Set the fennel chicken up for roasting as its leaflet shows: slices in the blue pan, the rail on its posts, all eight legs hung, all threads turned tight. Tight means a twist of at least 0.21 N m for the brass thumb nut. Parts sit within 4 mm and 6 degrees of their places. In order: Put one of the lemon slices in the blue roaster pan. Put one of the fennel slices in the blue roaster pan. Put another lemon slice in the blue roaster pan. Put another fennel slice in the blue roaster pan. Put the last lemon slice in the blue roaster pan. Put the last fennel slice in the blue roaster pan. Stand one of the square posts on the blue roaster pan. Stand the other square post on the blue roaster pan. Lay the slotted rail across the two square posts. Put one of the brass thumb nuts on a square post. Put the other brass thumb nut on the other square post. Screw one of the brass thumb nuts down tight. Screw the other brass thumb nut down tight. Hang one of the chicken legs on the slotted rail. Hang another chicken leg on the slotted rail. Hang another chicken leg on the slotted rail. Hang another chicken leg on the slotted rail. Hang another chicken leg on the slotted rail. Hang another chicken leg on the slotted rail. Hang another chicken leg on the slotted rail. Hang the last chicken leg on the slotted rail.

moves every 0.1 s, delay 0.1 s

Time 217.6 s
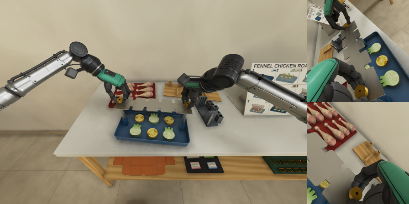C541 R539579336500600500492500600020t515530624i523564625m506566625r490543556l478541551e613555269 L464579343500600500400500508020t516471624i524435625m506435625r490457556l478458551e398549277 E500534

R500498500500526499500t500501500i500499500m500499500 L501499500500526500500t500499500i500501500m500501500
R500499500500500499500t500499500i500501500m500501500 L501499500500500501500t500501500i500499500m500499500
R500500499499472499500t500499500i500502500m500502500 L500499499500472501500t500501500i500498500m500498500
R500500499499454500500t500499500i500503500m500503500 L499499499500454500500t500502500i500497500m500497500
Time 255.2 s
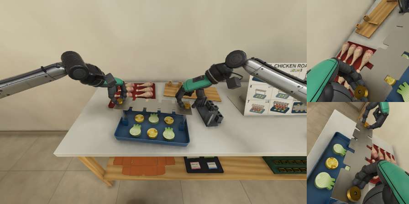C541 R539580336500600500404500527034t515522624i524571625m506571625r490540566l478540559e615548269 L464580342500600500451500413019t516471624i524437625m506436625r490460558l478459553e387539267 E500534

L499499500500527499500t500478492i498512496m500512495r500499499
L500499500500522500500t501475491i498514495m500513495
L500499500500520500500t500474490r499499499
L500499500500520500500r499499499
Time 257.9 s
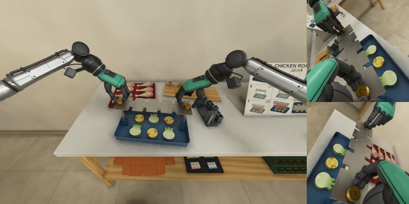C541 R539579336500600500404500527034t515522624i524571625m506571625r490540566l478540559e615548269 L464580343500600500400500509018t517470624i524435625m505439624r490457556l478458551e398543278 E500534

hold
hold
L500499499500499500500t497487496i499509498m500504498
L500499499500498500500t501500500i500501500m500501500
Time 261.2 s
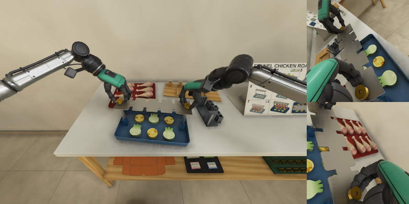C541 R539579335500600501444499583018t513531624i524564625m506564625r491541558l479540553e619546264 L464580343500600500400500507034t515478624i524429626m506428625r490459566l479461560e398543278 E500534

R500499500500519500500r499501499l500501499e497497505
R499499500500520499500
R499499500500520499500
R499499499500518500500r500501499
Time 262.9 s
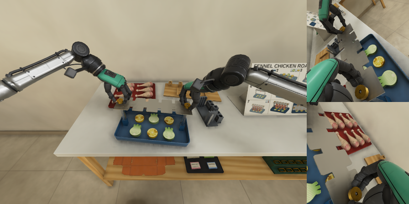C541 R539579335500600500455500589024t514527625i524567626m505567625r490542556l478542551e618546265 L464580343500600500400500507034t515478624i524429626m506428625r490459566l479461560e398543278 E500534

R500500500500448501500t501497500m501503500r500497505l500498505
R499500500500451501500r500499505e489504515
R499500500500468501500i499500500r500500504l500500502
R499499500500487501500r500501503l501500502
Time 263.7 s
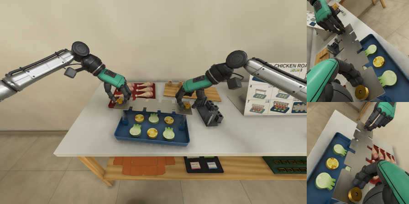C541 R539579335500600501404499527034t515522625i523571626m506572625r490541566l479539559e615547269 L464580343500600500400500507034t515478624i524429626m506428625r490459566l479461560e398543278 E500534

Rt500504500i500497500m500497500
Rt500506500i500495500m500495500
R501499500t500506500i500494500
Rt500505500i500494500m500495500
Rt500505500i500494500m500495500
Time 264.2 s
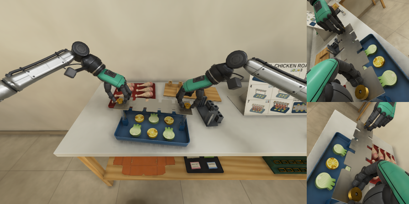C541 R539579335500600501404499527024t515527625i523566626m506567625r490541566l478539560e615547269 L464580343500600500400500507034t515478624i524429626m506428625r490459566l479461560e398543278 E500534

Rt500501500i500499500m500499500
Rt501512497i499495498m500495498r500500499l500500499
Rt502522492i498490496m499491496r500500497l501500497
R500500500500503500500t503529488i498486495m499487494
R500500500500516500500t503527489r500500497l501501497
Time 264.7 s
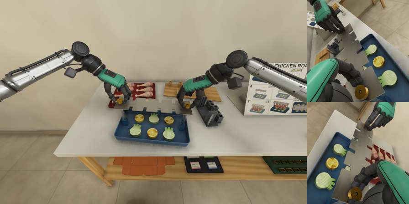C541 R539579335500600501404500527019t515530625i523564625m506566625r490541565l479539558e615547269 L464580343500600500400500507034t515478624i524429626m506428625r490459566l479461560e398543278 E500534

R500499500500528500500t503527489i498485495m500486494r500500497l501500497
R500499500500529500500l500500498
R500499500500524500500r500500497l500500498
R500499500500521500500
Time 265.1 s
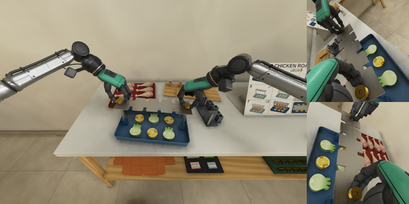C541 R539579335500600500416500554018t515531624i524563625m506565625r490540561l479539555e618546265 L464580343500600500400500507034t515478624i524429626m506428625r490459566l479461560e398543278 E500534

R500499500500520500500r500501497l500501498
R500499500500520500500
R500499500500520500500
R500499500500520500500r499501498l500501499e499496502
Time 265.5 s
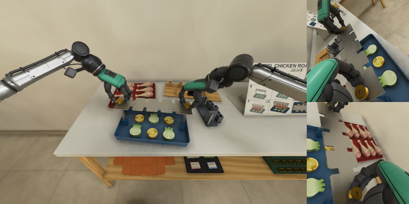C541 R539579335500600500435500576018t515531624i524563625m507565625r490541558l479540553e619546264 L464580343500600500400500507034t515478624i524429626m506428625r490459566l479461560e398543278 E500534

R500499500500519499500
R500499499500519499500
R500499499500520500500
R500499500500520500500
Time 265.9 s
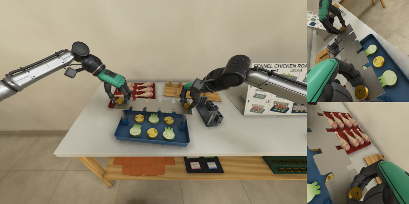C541 R539580335500600500458500591018t515531624i524563625m507565625r490542556l478541552e618545265 L464580343500600500400500507034t515478624i524429626m506428625r490459566l479461560e398543278 E500534

R500499500500518500500
R500498500500512500500
hold
hold
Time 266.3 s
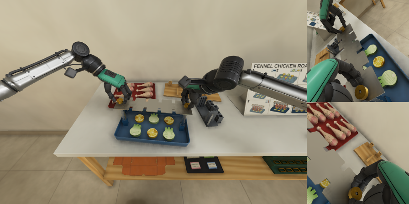C541 R539580335500600500482500598018t515531624i524563625m507565625r490542556l478541552e616545268 L464580343500600500400500507034t515478624i524429626m506428625r490459566l479461560e398543278 E500534

hold
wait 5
R501498499500499499500t502514496i499493498m499493498
R501498500500498499500t499500500i500499500m500499500
R500498500500498500500t500499500i500501500m500501500
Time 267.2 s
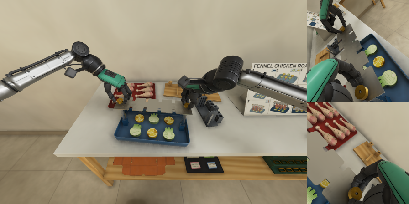C541 R539579335501600500481500598019t515530624i525563625m506566625r490542556l478541552e616545268 L464580343500600500400500507034t515478624i524429626m506428625r490459566l479461560e398543278 E500534

R500499500500496501500t500499500i500501500m500502500
R501499499500479500500t500499499i500502499m500502499
R501500499500459500500t500498500i500503500m500503500
R500500499500448500500t500493500i499506500m500505500r500499504l500499502
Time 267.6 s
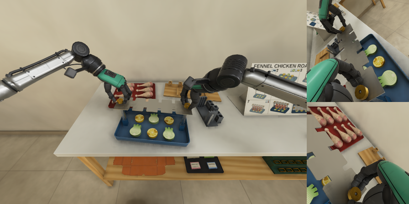C541 R539579335501600500462500592024t515528624i525565625m506568625r490542556l478541552e617545267 L464580343500600500400500507034t515478624i524429626m506428625r490459566l479461560e398543278 E500534

R500500500500446501500t500494500m500503500l501497503
R500500500499446501500t500496500r501497504l501498505e493503510
R499500500500450501500r500499505
R499499500500467501500l500500503
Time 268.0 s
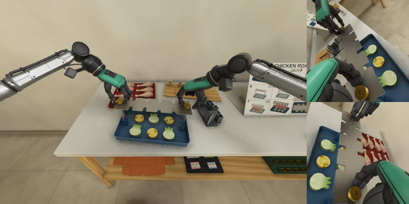C541 R539579335501600500409500542034t515522624i524571625m506571625r490540561l479539556e618546266 L464580343500600500400500507034t515478624i524429626m506428625r490459566l479461560e397543278 E500534

R499500499500486501500t500501500r500501503
Rr500500502l500500502
Rr500500502
hold
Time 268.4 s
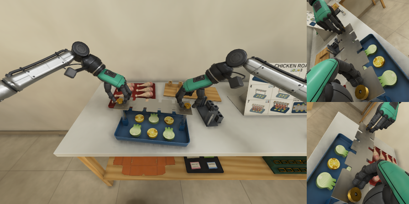C541 R539579335500600501403499522034t515522624i524571625m506571625r490540565l478539558e615547269 L464580343500600500400500507034t515478624i524429626m506428625r490459566l479461560e398543278 E500534

hold
Rl500500501
hold
R500500500
R500501500
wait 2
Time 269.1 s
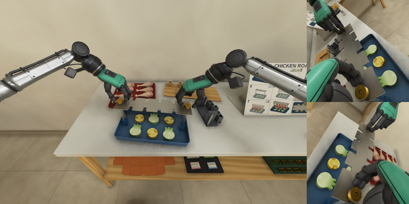C541 R539579335500600501403499523033t515522624i524571625m506571625r490540566l478539560e615547269 L464580343500600500400500507034t515478624i524429626m506428625r490459566l479461560e398543278 E500534

hold
Rt500505500i500495500m500496500
R501499499
Rt500505500i500495500m500496500
Rt500504500i500495500m500496500
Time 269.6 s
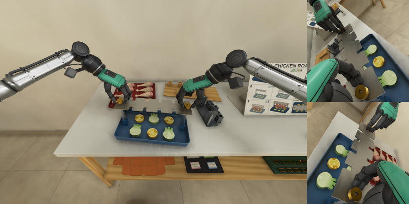C541 R539579335500600501403500523027t515526624i524567625m506568625r490540566l478539560e615547269 L464580343500600500400500507034t515478624i524429626m506428625r490459566l479461560e398543278 E500534

Rt500504500i500495500m500496500
Rt500499500i500499500m500495500
Rt501506498i499497499m500498499l501500499
Rt502517495i499492497m500494497r500501498l501501498
Rt502526491i498488496m499491495r500500497l501500497
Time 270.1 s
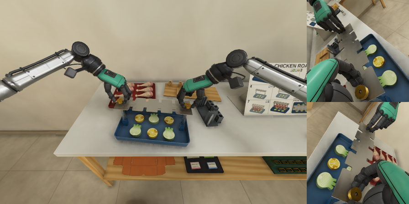C541 R539579335500600501403500523021t515528624i524564626m506565625r490540566l479539559e615547269 L464580343500600500400500507034t515478624i524429626m506428625r490459566l479461560e398543278 E500534

Rm499490496r500500497l501500497
Ri498488496m499489496r500500497l501500497
Rr500500497
Rr500500497l500500498
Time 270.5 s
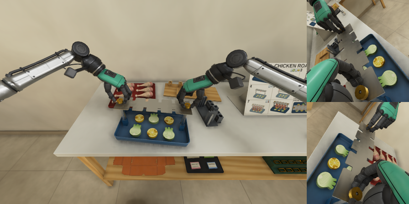C541 R539579335500600501403499523018t515530624i524563625m506565625r490540562l479539556e615547269 L464580343500600500400500507034t515478624i524429626m506428625r490459566l479461560e398543278 E500534

Rr500500497l500500498
hold
Rr500501497l500501498
R500499500500508500500
R500499500500523500500
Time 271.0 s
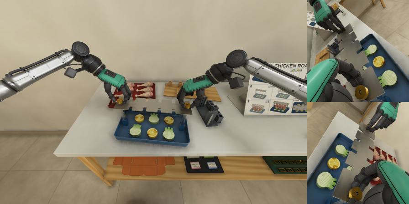C541 R539579335500600501403499523018t515530624i524563625m506565625r490540558l479540553e615547269 L464580343500600500400500507034t515478624i524429626m506428625r490459566l479461560e398543278 E500534

R500499500500530500500i498488496r499501499l500501499
R500499499500527500500
R500499500500522500500
R500499500500520500500t504524491i498487496m500487495r500502499l500501499
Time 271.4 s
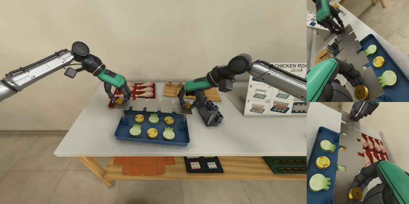C541 R539579335500600500416500554018t514531624i524563625m506565625r490541557l478541552e618546265 L464580343500600500400500507034t515478624i524429626m506428625r490459566l479461560e398543278 E500534

R501499500500519500500t504525491e503493497
R501499500500519500500
R501499500500520500500t505526490m499487494
R501499500500520499500
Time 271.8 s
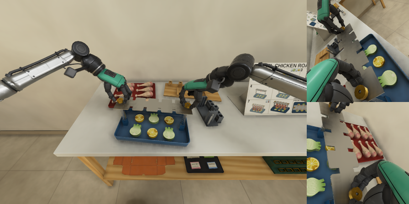C541 R539579335499600500434499575018t513531624i524562625m506565625r490543556l478542551e620544264 L464580342500600500400500507034t515478624i524429626m506428625r490459566l479461560e398543278 E500534

R501499500500519499500
R501499500500519500500
R501499500500520500500
R501499500500520500500
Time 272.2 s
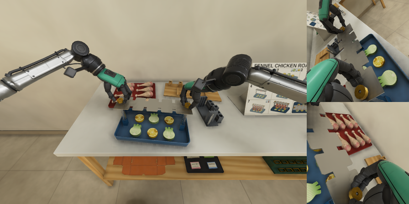C541 R539579335500600500453500588018t514531624i524562625m506565625r490543556l478542551e619544265 L464579342500600500400500507034t515478624i524429626m506428625r490459566l479461560e398543278 E500534

R501499499500517499500
R501499499500512499500
R502499500500508499500
R502499500500506500500
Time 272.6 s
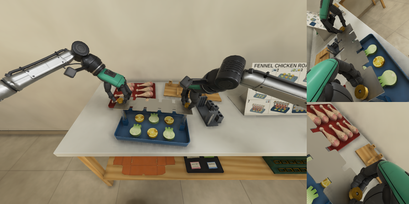C541 R539579335500600501478499598018t513531624i524562625m506566625r490543556l478542551e617544267 L464580342500600500400500507034t515478624i524429626m506428625r490459566l479461560e398543278 E500534

R502499499500506500500t508525490i497487495m500485493
R501500500500500500500
hold
hold
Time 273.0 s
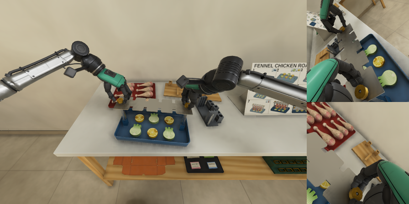C541 R539579335500600501484499599017t513531624i524562625m507565625r490543556l478542551e617544268 L464580342500600500400500507034t515478624i524429626m506428625r490459566l479461560e398543278 E500534

R501499499
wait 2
R501499499500504500500
R500499499499510500500
R500499500499515500500
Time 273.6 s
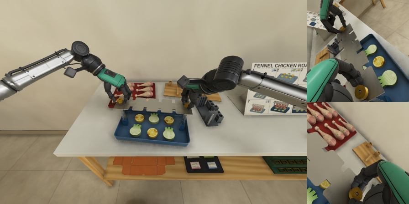C541 R538579335500600501484499599017t514531624i524562625m507565625r490543556l478542551e616545268 L464580342500600500400500507034t515478624i524429626m506428625r490459566l479461560e398543278 E500534

R500499500499517500500
R500499499500517499500
R500499499500516499500
R501499499500512500500t508526491i498488496m498485494
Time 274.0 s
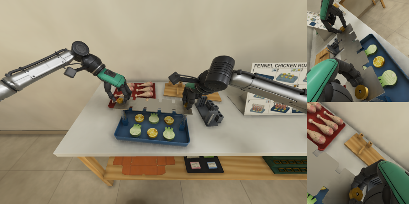C541 R538579335500600500506500600017t513531624i524561625m507566625r490543556l478542551e613545272 L464580342500600500400500507034t515478624i524429626m506428625r490459566l479461560e398543278 E500534

R501499500500507500500
hold
Rt510526490
hold
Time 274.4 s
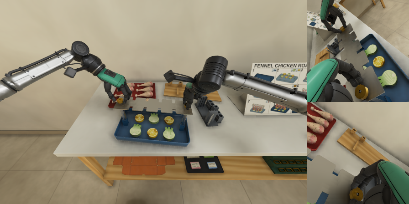C541 R538579335500600501517499599017t513531624i524560625m506566625r490543556l478542551e611546275 L464580342500600500400500507034t515478624i524429626m506428625r490459566l479461560e398543278 E500534

hold
R501499499499506500500
R500499499499511500500
R500499499500509500500
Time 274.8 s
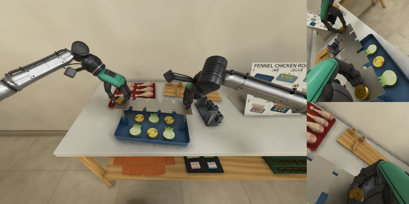C541 R538579335500600500519500598017t514531624i524560625m506566625r490543556l478542551e610546275 L464580342500600500400500507034t515478624i524429626m506428625r490459566l479461560e398543278 E500534

hold
hold
hold
hold
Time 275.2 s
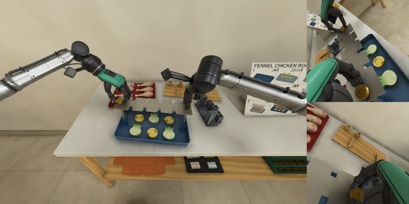C541 R538579335500600500527500596017t514531624i524560625m506566625r490543556l478542551e609546277 L464580342500600500400500507034t515478624i524429626m506428625r490459566l479461560e398543278 E500534

R501499500500500500500t505514496i499495498m500492497
R502499500500499500500t501500500i500500501m500499500
Rt500499500i500501500m500501500
R501500499500499500500t500499500i500501500m499501500
Rt500499499i500502499m500502499
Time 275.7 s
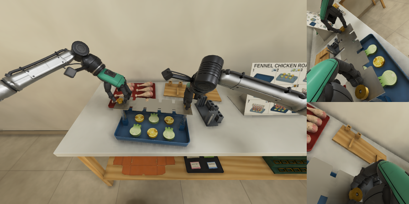C541 R538579335500600500526500597021t514528624i524562626m506567625r490543556l478542551e609546276 L464580343500600500400500507034t515478624i524429626m506428625r490459566l479461560e398543278 E500534

R500500500499498500500t500498500i500502500m500503500
Rt501493500i500509500m500506500r500499504l500498503
Rt501494500i499509500l500499503
Rt501496500i499506500m500501500r500498507l501498506
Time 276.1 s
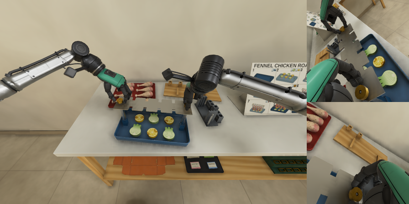C541 R538579335500600499524501597030t514524624i524568625m506572625r490542558l478541552e609546276 L464580343500600500400500507034t515478624i524429626m506428625r490459566l479461560e398543278 E500534

Rr500500504l501500504
R500498499m500498500r500501503l500500503 L500498500
R501489499r500500502l500500502e500493501 L500491500
R504481498500499500500e503489499 L499483500500498500500
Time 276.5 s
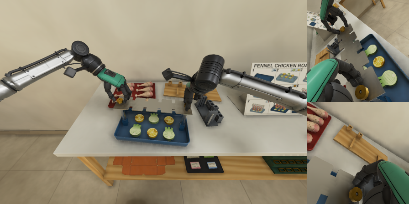C541 R538579335500600499524501597035t515522624i523572625m506572625r490542563l478540557e609546276 L464579343500600500400500507034t515478624i524429626m506428625r490459566l479461560e398543278 E500534

R519481493501495500500 L496480504499491500500
R536488487500491500500r500499501l500500501 L492481509498482500500
R549494482500489500500 L490486513497476499500
R552497481500488500500r500499501 L489492514497473499500
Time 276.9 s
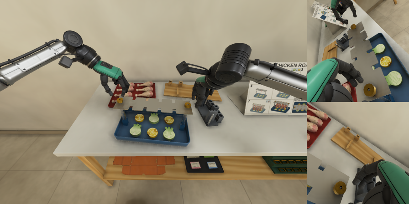C541 R548572331500600500515500599034t515522624i523572625m506571625r490541565l478540559e616542269 L462571345500600498401500490034t515478624i524429626m506428625r490459566l479461560e397541277 E500534

R553499480500487500500l501499501 L487498516497472499500
R552500481500487500500r500500501 L486501516497472499500e492495492
R552500481500487500500 L486505516497472498500e492496491
R552499481499487500500 L488507514497473498500e493498492
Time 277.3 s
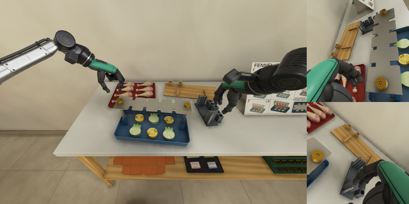C541 R569572324500600500497500600034t515522624i523572625m506571625r490540566l479539560e629538242 L457571351503600494412500452034t515478624i524429626m506428625r490459566l479461560e394539274 E500534

R553499481499487500500 L491508510498478499500
R553500481500487500500 L493507507499484499500
R552500481500487500500e495492454 L496503504
R549500482500487500500 L498501502500497500500
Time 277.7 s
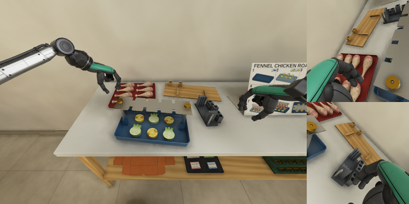C541 R591572316500600500479500598034t515522624i523572625m506571625r490540566l479539560e631531218 L453574356508599492429500429034t515478624i524429626m506428625r490459566l479461560e391539272 E500534

R540499486500490500500
R529500489499493500500
R514500494499496500500
R505500498
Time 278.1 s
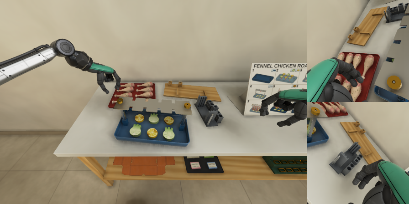C541 R606572311500600500467500594034t515522624i523572625m506571625r490540566l479539560e629530207 L453574356507599493430500428034t515478624i524429626m506428625r490459566l479461560e391539271 E500534

hold
hold
L500499499
R500499500e500504500 Le499501501
Re499508501 L500498499e499505502
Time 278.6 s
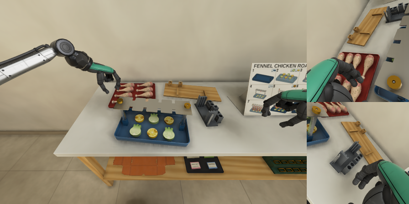C541 R606572311500600500466500594034t515522624i523572625m506571625r490540566l479539560e628530206 L453574356507599493430500428034t515478624i524429626m506428625r490459566l479461560e391539271 E500534

R500499500e499513501 L500499500e499510503
Re499516502 Le499512504
Re499518502 L500499500e499513505
Re499518503 Le499514505
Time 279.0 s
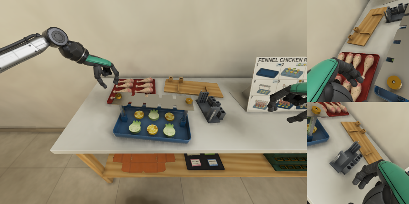C542 R606566308500600500466500594034t515522624i523572625m506571625r490540566l479539560e628527204 L453568353507599493430500428034t515478624i524429626m506428625r490459566l479461560e391536270 E500534

R500499500e499516503 L500500500e499512504
R500500500e500512502 L500500500e499509503
Re500507501 Le500505502
hold
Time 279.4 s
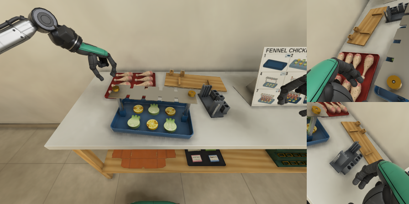C544 R606559305500600500466500594034t515522624i523572625m506571625r490540566l479539560e628527202 L453561350507599493430500428034t515478624i524429626m506428625r490459566l479461560e390534268 E500534

hold
hold
hold
hold
